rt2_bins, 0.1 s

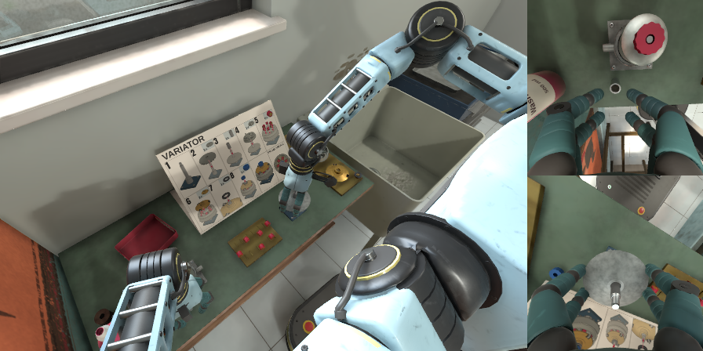R 381 64 65, 1 1 -100, -53 85 0, 75, tips 19 -45 131, 19 47 132, -19 47 132, -19 -45 132. L 299 436 60, 0 0 -100, 0 -100 0, 29, tips 19 23 131, 19 -23 131, -19 -23 131, -19 23 131. Base. Camera 99 391 684, 50 -38 -78, -59 -80 1

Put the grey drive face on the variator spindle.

0 128 128 124 128 128 128 118 128 128 128 128 128 129 128 128 128 128 128 129 128 128 124 128 128 128 189 128 128 128 128 128 128 128 128 128 128 128 128 128 128 128
